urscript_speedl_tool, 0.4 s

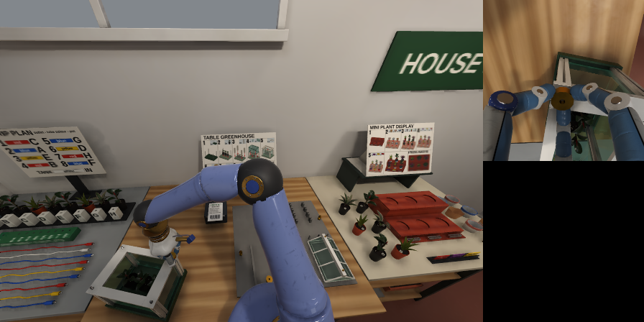R -254 625 275, -1 100 0, -47 0 -88, 20, tips 0 -19 146, 15 9 146, -16 9 147. Base. Camera 805, 0 58 81, 100 0 0

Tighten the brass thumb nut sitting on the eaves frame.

speedl(in_tool([-0.002, 0.000, 0.000, 0.02, -0.01, 2.05]), a=5)
rq_move(244)
set_thumb([0.000, 0.000, 0.000])
set_index([0.004, -0.003, 0.000])
set_middle([0.000, 0.000, 0.000])
set_base([0.000, 0.000, 0.000])
